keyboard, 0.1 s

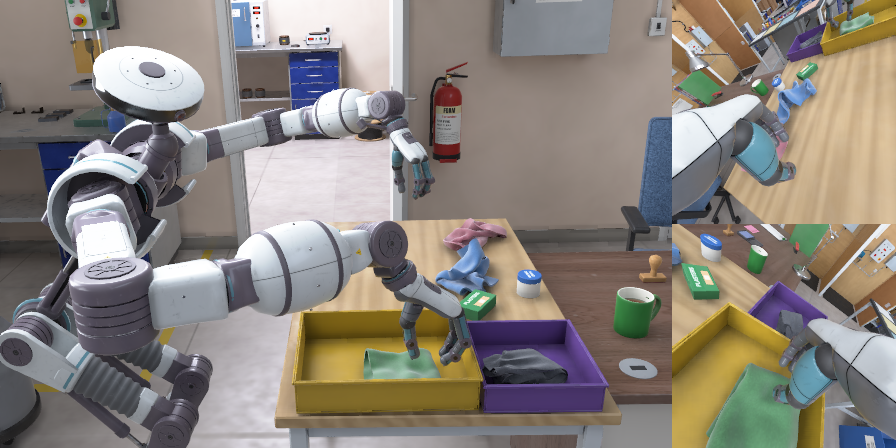R 156 687 1067, -8 100 0, 100 8 -3, 36, tips 21 30 153, 30 86 154, 6 86 154. L 189 602 1766, 0 100 0, -63 0 77, 41, tips 21 -27 153, 30 -88 155, 6 -88 154. Base. Camera 757, -1 37 93, 100 3 0

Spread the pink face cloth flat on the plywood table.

R> r3 x1
